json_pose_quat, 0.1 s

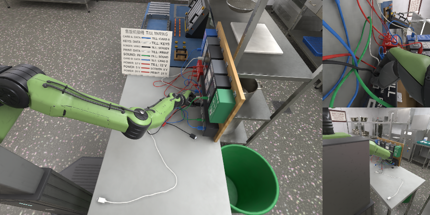R 367 -751 872, -2 -77 -64, 100 -5 2, 0, tips 16 36 124, 18 46 123, 6 45 62, -10 43 56. Base. Camera -248 -555 1628, 61 0 -79, 3 -100 2
{"arm": {"position": [0.367, -0.751, 0.872], "rotation": [0.300, 0.660, 0.621, -0.299], "gripper": 0.000, "thumb": [0.016, 0.036, 0.124], "index": [0.018, 0.046, 0.123], "middle": [0.006, 0.045, 0.062], "ring": [-0.010, 0.043, 0.056]}, "base": [0.000, 0.000, 0.000]}

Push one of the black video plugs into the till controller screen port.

{"arm": {"position": [0.360, -0.749, 0.871], "rotation": [0.290, 0.655, 0.632, -0.295], "thumb": [0.016, 0.041, 0.122], "index": [0.017, 0.052, 0.123], "middle": [0.006, 0.044, 0.068], "ring": [-0.010, 0.042, 0.061]}, "base": [0.000, 0.000, 0.001]}
